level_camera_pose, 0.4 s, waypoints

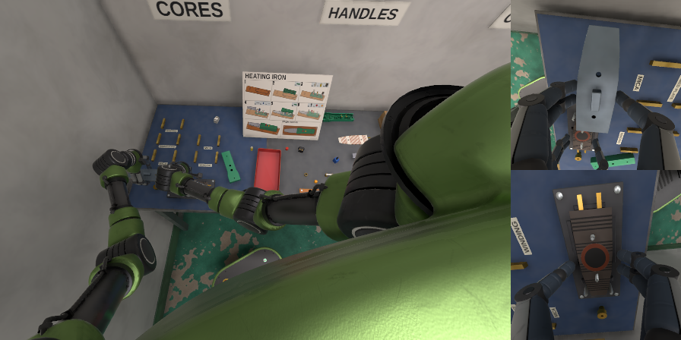R -291 892 372, 0 100 -1, -4 -1 -100, 61, tips 0 -39 145, 12 38 147, -12 38 147. L -468 850 404, 0 100 -1, 4 1 100, 50, tips 0 35 145, 12 -32 147, -12 -33 147. Base. Head -28 63. Camera 944, 0 89 45, 100 0 0
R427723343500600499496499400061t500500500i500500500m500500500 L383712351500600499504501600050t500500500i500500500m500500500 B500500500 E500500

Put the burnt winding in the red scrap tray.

R427728343t500499500i500499500m500499500 L383712351500600499504501600036t500491498i500508498m500508499
